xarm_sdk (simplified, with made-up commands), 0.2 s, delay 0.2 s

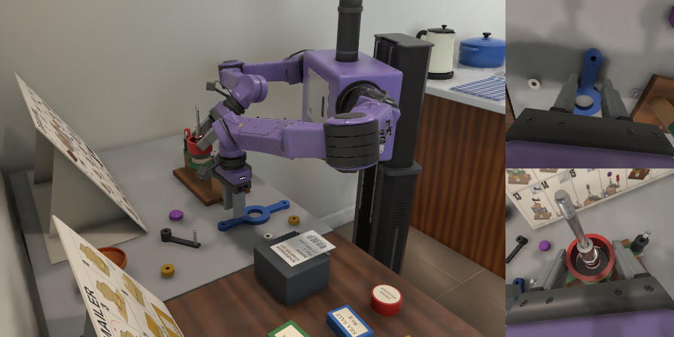R 472 -8 150, 76 11 -64, 15 -99 0, 71. L 403 219 48, 1 0 -100, 40 -92 0, 39. Base. Camera 489 1142 613, -13 -89 -44, -99 16 -2
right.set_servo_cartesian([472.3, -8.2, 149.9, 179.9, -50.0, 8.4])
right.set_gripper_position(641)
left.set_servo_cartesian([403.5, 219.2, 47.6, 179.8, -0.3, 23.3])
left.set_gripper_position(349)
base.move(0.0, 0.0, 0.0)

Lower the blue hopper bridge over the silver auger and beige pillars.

right.set_servo_cartesian([471.4, -8.2, 145.4, 180.5, -50.3, 8.0])
right.set_gripper_position(551)
left.set_servo_cartesian([403.4, 219.2, 47.6, 179.7, -0.3, 23.3])
